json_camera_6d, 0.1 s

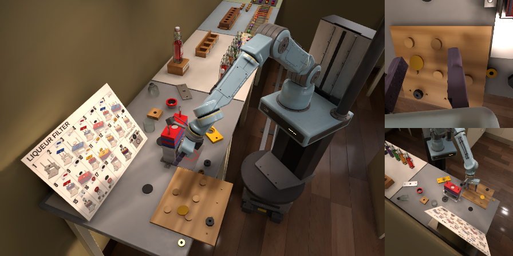R -45 91 915, -50 72 48, 16 -47 87, 50. Base. Camera 1689, 1 -72 -69
{"arm": {"position": [-0.045, 0.091, 0.915], "rotation": [-0.848, -0.515, -0.121, 0.162, -0.471, 0.867], "gripper": 0.050}, "base": [0.000, 0.000, 0.000]}

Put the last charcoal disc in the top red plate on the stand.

{"arm": {"position": [-0.091, 0.120, 0.916], "rotation": [-0.802, -0.530, -0.276, 0.084, -0.558, 0.826], "gripper": 0.048}, "base": [0.000, 0.000, 0.000]}
